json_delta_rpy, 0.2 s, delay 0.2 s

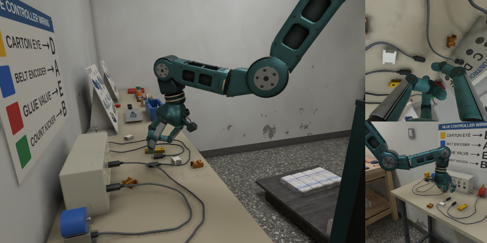R 492 -221 65, 49 3 -87, 87 5 49, 32, tips 0 29 107, 19 11 153, -19 11 152. Base. Camera 498 434 348, -13 -95 -30, -99 15 -3

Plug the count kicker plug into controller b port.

{"arm": {"position": {"x": -1.4, "y": -0.3, "z": -1.5}}}
